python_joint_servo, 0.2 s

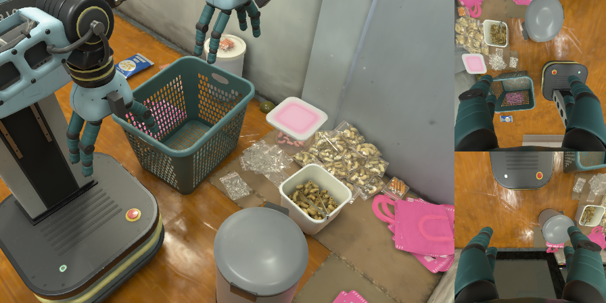R joints 100 9 -82 102 102 -97 5, 344 54 797, 0 0 -100, 0 100 0, 112, tips 19 -66 131, 19 66 131, -19 66 131, -19 -66 131. L joints -27 87 58 128 108 -115 130, 314 357 840, 0 0 -100, 0 -100 0, 112, tips 19 66 131, 19 -66 131, -19 -66 131, -19 66 131. Torso joints 434. Camera 758 -119 1241, -45 48 -75, 72 69 2
right.servo_j([1.752, 0.152, -1.435, 1.783, 1.780, -1.690, 0.085])
right.gripper.move(0.112)
right.move_thumb(0.019, -0.066, 0.131)
right.move_index(0.019, 0.066, 0.131)
right.move_middle(-0.019, 0.066, 0.131)
right.move_ring(-0.019, -0.066, 0.131)
left.servo_j([-0.477, 1.517, 1.011, 2.243, 1.883, -2.012, 2.276])
left.gripper.move(0.112)
left.move_thumb(0.019, 0.066, 0.131)
left.move_index(0.019, -0.066, 0.131)
left.move_middle(-0.019, -0.066, 0.131)
left.move_ring(-0.019, 0.066, 0.131)
torso.move(0.434)

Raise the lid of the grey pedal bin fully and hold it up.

right.servo_j([1.751, 0.151, -1.436, 1.781, 1.780, -1.690, 0.085])
right.move_thumb(0.019, -0.065, 0.131)
right.move_index(0.019, 0.065, 0.131)
right.move_middle(-0.019, 0.065, 0.131)
right.move_ring(-0.019, -0.065, 0.131)
left.servo_j([-0.477, 1.518, 1.011, 2.240, 1.885, -2.012, 2.275])
left.move_thumb(0.019, 0.065, 0.131)
left.move_index(0.019, -0.065, 0.131)
left.move_middle(-0.019, -0.065, 0.131)
left.move_ring(-0.019, 0.065, 0.131)
